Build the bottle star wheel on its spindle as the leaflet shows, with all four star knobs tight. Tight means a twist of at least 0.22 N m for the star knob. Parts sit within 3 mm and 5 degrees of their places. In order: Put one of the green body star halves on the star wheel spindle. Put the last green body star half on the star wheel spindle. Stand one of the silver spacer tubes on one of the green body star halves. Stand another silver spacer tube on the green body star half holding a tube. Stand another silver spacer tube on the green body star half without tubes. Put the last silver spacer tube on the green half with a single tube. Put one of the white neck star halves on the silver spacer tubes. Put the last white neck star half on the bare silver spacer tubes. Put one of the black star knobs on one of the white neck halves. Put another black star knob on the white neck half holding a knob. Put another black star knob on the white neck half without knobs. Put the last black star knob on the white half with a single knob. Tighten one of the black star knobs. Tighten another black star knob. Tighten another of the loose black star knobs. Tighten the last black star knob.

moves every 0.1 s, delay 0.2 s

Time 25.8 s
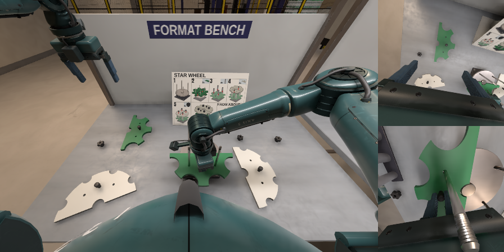C545 R507610310510599502482500598017e573532312 L414549359500599514600500500110e387499282 E500545

hold
R500499500
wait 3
R500500500500500500515
R500500500500500500513
hold
hold
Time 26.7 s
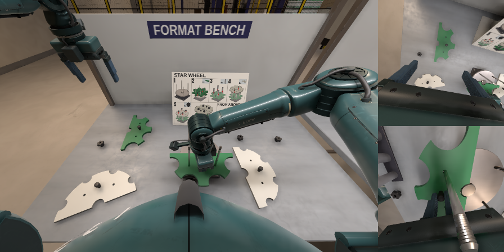C545 R507610310510599502482500598019e573532311 L414549359500599514600500501110e387499282 E500545

hold
hold
R500489500 L501506501500508500460
R500477500 L502513503499517501460
R500465500 L503520505498525501460
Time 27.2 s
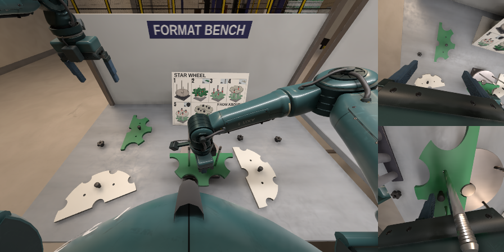C545 R507610309510599502482500598030e573532312 L414549359500599514600500500110e387499282 E500545

R500458500 L504524506498531501460
R500453500 L505527507498536501460
R500453500 L505528507498538501460
R501455500 L504528507498538502468
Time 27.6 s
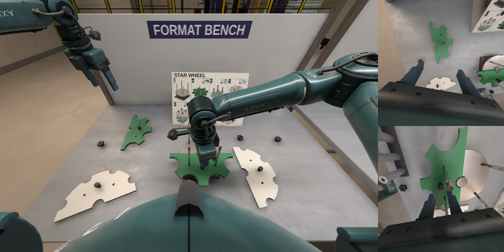C545 R507595309510599502482499598030e575525310 L415557361504599510592500462077e387504285 E500545

R505457501499503500500 L504528507498538502500e508512513
R522464502499512502500 L504529507498538502500
R541473503500522504500e546490475 L504528507499538503500
R555480505500530506500e560496464 L504528507500538503500
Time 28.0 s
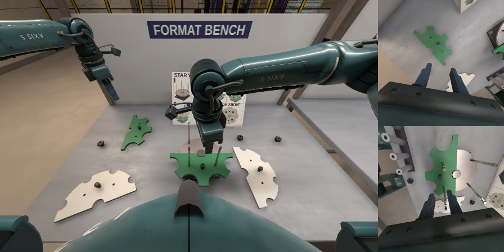C545 R509576310510600502485500599030e578515307 L417569364506600504558500419041e389510291 E500545

R562483506501534506500 L504528508500538503500
R564486506501535506500 L503529508500538503500
R565486506502536505500 L503529508500539503500
R564486507503535505500 L503528508501539503500
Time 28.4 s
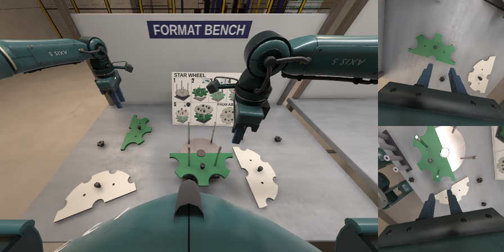C545 R532567312501600500528499596030e600513294 L419581368503600500508500400040e393516296 E500545

R564485508503535504500 L503528508502538503500
R562486508504534504500 L503529508502538503500
R559488508504532503500 L503529509502538502500
R548492506504525502500 L504528509502539502500e509514508
